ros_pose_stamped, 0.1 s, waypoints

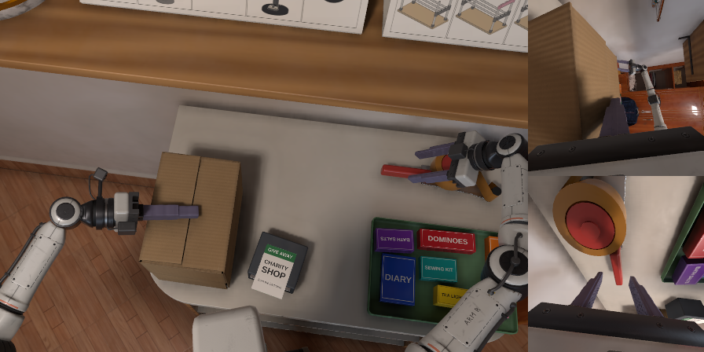R 546 -521 78, 31 51 -81, -85 52 0, 62. L 482 60 216, -7 -96 -28, -3 -27 96, 0. Base. Camera 124 -26 1239, 37 -8 -92, -19 -98 1
right_pose: {position: {x: 0.5463, y: -0.5206, z: 0.0776}, orientation: {x: -0.464, y: 0.829, z: 0.154, w: 0.271}}
right_gripper: {position: 0.0620}
left_pose: {position: {x: 0.4823, y: 0.0599, z: 0.2157}, orientation: {x: 0.798, y: -0.033, z: -0.022, w: 0.602}}
left_gripper: {position: 0.0000}
base: {forward: 0.0000, left: 0.0000, turn_left: 0.000}

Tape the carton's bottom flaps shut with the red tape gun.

right_pose: {position: {x: 0.5463, y: -0.5203, z: 0.0775}, orientation: {x: -0.466, y: 0.829, z: 0.153, w: 0.270}}
left_pose: {position: {x: 0.4826, y: 0.0609, z: 0.2075}, orientation: {x: 0.803, y: -0.031, z: -0.024, w: 0.594}}
base: {forward: -0.0001, left: 0.0000, turn_left: 0.000}
